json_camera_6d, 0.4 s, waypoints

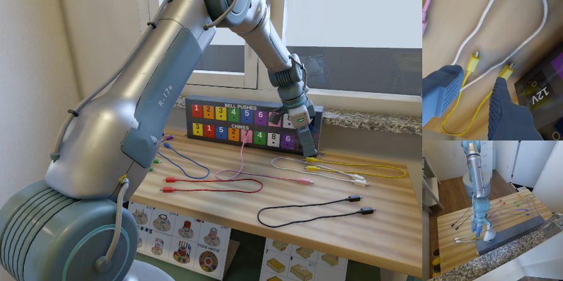R 290 13 906, 39 79 47, 7 -53 84, 34. Base. Camera 460, -3 -91 -40
{"arm": {"position": [0.290, 0.013, 0.906], "rotation": [-0.920, 0.295, 0.259, 0.067, -0.532, 0.844], "gripper": 0.034}, "base": [0.000, 0.000, 0.000]}

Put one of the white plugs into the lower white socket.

{"arm": {"position": [0.360, 0.031, 0.859], "rotation": [-0.729, 0.135, 0.671, 0.543, -0.481, 0.688], "gripper": 0.034}, "base": [0.000, 0.001, 0.000]}
